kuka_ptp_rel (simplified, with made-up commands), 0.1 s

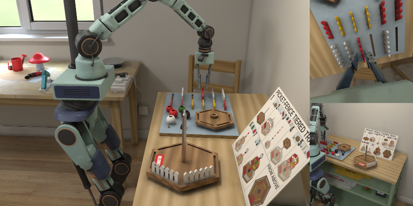R joints -24 49 3 83 -2 48 118, 552 250 96, 0 1 -100, -100 1 0, 24. Torso joints 398. Base. Camera 446 -1336 701, -9 91 -41, 100 9 -2

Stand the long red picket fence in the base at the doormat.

PTP_REL {A1 -0.02, A2 0.36, A3 -0.04, A4 -0.03, A5 0.01, A6 -0.32, A7 -0.01}
